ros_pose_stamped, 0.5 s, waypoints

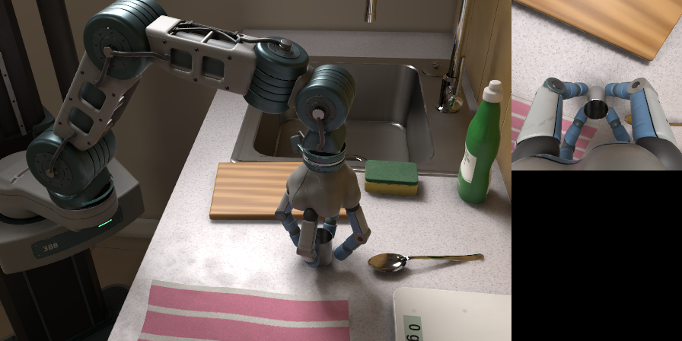R 567 309 932, 0 0 -100, 89 45 0, 47, tips 0 -33 157, 33 0 157, 0 33 157, -32 0 157. Camera 1053 -148 1549, -67 47 -58, 59 80 -4
pose: {position: {x: 0.5675, y: 0.3086, z: 0.9324}, orientation: {x: 0.522, y: 0.853, z: -0.001, w: 0.001}}
gripper: {position: 0.0471}
thumb: {thumb_x: 0.0000, thumb_y: -0.0333, thumb_z: 0.1572}
index: {index_x: 0.0326, index_y: 0.0000, index_z: 0.1569}
middle: {middle_x: 0.0000, middle_y: 0.0327, middle_z: 0.1567}
ring: {ring_x: -0.0323, ring_y: 0.0000, ring_z: 0.1570}

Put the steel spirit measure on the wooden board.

pose: {position: {x: 0.5677, y: 0.3087, z: 0.9295}, orientation: {x: 0.522, y: 0.853, z: 0.000, w: 0.002}}
gripper: {position: 0.0372}
thumb: {thumb_x: 0.0000, thumb_y: -0.0277, thumb_z: 0.1558}
index: {index_x: 0.0255, index_y: 0.0000, index_z: 0.1549}
middle: {middle_x: 0.0000, middle_y: 0.0259, middle_z: 0.1548}
ring: {ring_x: -0.0247, ring_y: 0.0000, ring_z: 0.1546}
